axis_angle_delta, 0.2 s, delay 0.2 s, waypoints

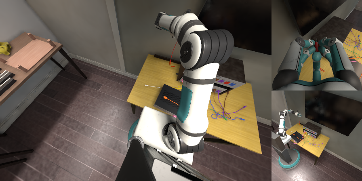R 748 114 1206, 54 -70 -46, -70 -8 -71, 20, tips 0 -22 147, 22 -7 146, 10 6 145, 12 -17 93, -9 -5 143. Base. Camera -1 211 1637, 39 16 -91, 37 -93 0

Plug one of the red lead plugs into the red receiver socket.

position: -0.2 -0.1 9.7; rotation: -0.74 -0.64 0.24 0.4; gripper: 0.6; index: 0.0 0.0 0.0; middle: -1.3 -1.0 -1.0; ring: 0.0 0.0 0.1; little: 1.3 0.7 -1.0
base: 0.1 0.0 0.0
